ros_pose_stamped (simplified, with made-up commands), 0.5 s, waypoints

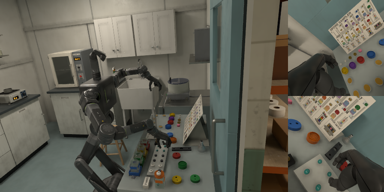R 494 -154 61, 0 0 -100, 94 34 0, 35, tips 15 22 125, 24 72 125, 6 72 125, -10 40 67, -21 39 60. L 351 417 303, 0 0 -100, -100 1 0, 67, tips 15 -5 124, 24 -88 125, 6 -88 125, -10 -40 66, -22 -39 60. Base. Camera 720 -1376 867, -25 92 -32, 97 23 -10
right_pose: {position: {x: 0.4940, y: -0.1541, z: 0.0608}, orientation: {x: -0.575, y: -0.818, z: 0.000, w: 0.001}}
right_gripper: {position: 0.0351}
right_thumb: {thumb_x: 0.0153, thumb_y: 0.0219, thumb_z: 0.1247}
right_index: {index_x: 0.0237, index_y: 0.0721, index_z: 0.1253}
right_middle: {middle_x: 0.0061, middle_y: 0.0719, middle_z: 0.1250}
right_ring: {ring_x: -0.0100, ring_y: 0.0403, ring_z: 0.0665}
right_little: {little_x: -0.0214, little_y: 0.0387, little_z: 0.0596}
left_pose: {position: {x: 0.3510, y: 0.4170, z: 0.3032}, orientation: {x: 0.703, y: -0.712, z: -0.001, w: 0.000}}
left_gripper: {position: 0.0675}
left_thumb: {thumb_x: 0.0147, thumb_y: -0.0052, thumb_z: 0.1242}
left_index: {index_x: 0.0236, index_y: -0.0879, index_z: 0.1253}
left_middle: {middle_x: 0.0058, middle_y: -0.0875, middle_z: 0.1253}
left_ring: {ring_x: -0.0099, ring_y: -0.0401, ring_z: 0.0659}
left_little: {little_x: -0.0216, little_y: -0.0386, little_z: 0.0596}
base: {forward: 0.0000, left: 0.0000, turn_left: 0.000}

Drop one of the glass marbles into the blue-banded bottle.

right_pose: {position: {x: 0.4932, y: -0.1549, z: 0.0308}, orientation: {x: -0.575, y: -0.818, z: 0.001, w: 0.002}}
right_gripper: {position: 0.0176}
right_thumb: {thumb_x: 0.0154, thumb_y: 0.0310, thumb_z: 0.1248}
right_index: {index_x: 0.0237, index_y: 0.0625, index_z: 0.1253}
right_middle: {middle_x: 0.0060, middle_y: 0.0638, middle_z: 0.1250}
right_ring: {ring_x: -0.0101, ring_y: 0.0404, ring_z: 0.0658}
right_little: {little_x: -0.0214, little_y: 0.0388, little_z: 0.0592}
left_pose: {position: {x: 0.3511, y: 0.4170, z: 0.3031}, orientation: {x: 0.703, y: -0.712, z: -0.002, w: -0.001}}
left_gripper: {position: 0.0679}
left_thumb: {thumb_x: 0.0148, thumb_y: -0.0051, thumb_z: 0.1242}
left_index: {index_x: 0.0236, index_y: -0.0880, index_z: 0.1253}
left_middle: {middle_x: 0.0057, middle_y: -0.0869, middle_z: 0.1253}
left_ring: {ring_x: -0.0100, ring_y: -0.0401, ring_z: 0.0658}
left_little: {little_x: -0.0214, little_y: -0.0386, little_z: 0.0597}
base: {forward: -0.0001, left: -0.0001, turn_left: 0.000}
